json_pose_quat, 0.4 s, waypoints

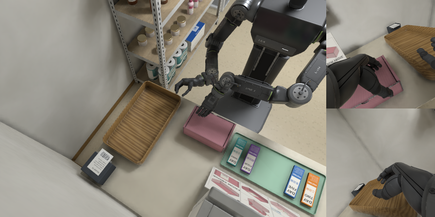R 523 -306 151, 99 -2 -13, 0 -99 17, 24, tips 13 21 105, 17 58 106, 3 58 105, -11 58 102, -23 59 91. L 531 -177 124, 4 -31 -95, -100 -2 -4, 65, tips 13 0 105, 18 -78 106, 3 -77 105, -10 -76 102, -23 -77 91. Base. Camera 1036 -6 1162, -34 -29 -89, -53 85 -7
{"right": {"position": [0.523, -0.306, 0.151], "rotation": [0.063, 0.749, 0.057, 0.658], "gripper": 0.024, "thumb": [0.013, 0.021, 0.105], "index": [0.017, 0.058, 0.106], "middle": [0.003, 0.058, 0.105], "ring": [-0.011, 0.058, 0.102], "little": [-0.023, 0.059, 0.091]}, "left": {"position": [0.531, -0.177, 0.124], "rotation": [0.095, 0.703, -0.694, 0.125], "gripper": 0.065, "thumb": [0.013, 0.000, 0.105], "index": [0.018, -0.078, 0.106], "middle": [0.003, -0.077, 0.105], "ring": [-0.010, -0.076, 0.102], "little": [-0.023, -0.077, 0.091]}, "base": [0.000, 0.000, 0.000]}

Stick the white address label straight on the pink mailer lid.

{"right": {"position": [0.522, -0.310, 0.145], "rotation": [0.152, 0.805, 0.152, 0.552], "middle": [0.003, 0.057, 0.105], "little": [-0.022, 0.059, 0.091]}, "left": {"position": [0.531, -0.176, 0.126], "rotation": [0.096, 0.703, -0.693, 0.125], "gripper": 0.058, "thumb": [0.013, -0.005, 0.105], "middle": [0.003, -0.075, 0.106]}}
